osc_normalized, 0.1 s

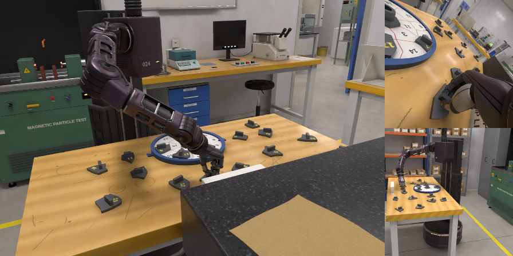R 494 -146 24, 1 0 -100, 37 93 0, 8, tips 13 29 105, 20 49 106, 6 49 105, -8 34 56, -18 33 50. Base. Camera 941 -823 497, -56 74 -36, 80 60 -3

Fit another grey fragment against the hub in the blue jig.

[0.000, 0.000, 0.000, 0.000, 0.000, 0.000, 1.00, 0.006, 0.029, -0.012, 0.001, -0.014, -0.007, -0.005, -0.011, -0.010, 0.000, 0.000, -0.006, 0.001, 0.001, -0.014, 0.000, 0.000, 0.000]
